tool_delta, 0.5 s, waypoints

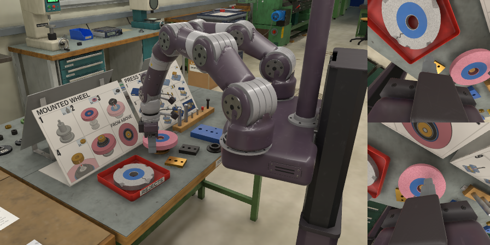R -137 618 1295, -1 100 -1, -6 0 100, 0. L -121 619 1110, 0 100 -1, -7 1 100, 0. Base. Camera 711, 0 42 91, 100 0 0

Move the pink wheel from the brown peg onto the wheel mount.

R473563502500500497501 L469559502499500498500 B500500500
